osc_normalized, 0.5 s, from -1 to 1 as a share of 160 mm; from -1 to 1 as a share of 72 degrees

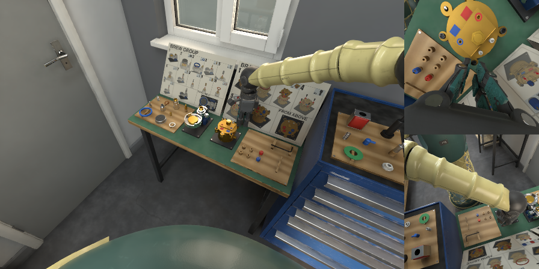R 789 173 841, 0 0 -100, 93 37 0, 15. Camera 120 36 1472, 59 31 -74, 46 -89 0

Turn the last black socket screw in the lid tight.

[0.063, 0.061, -0.003, 0.004, 0.003, 0.592, 0.99]
